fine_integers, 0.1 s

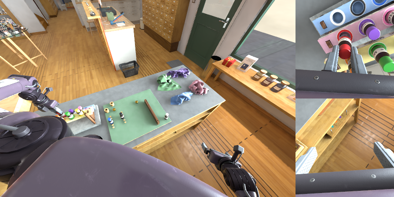R 370 -259 193, 64 0 -77, 1 -100 0, 110. L 177 755 183, 0 0 -100, 34 -94 0, 22. Base. Camera 120 34 795, 56 25 -79, 41 -91 0
36959,-25905,19299,29498,110,10739,11000,17670,75458,18283,30937,5376,23,2158,0,0,0

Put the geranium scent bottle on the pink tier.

36930,-25914,19306,29502,110,10742,11000,17711,75439,17965,30937,5377,23,0,0,1,3
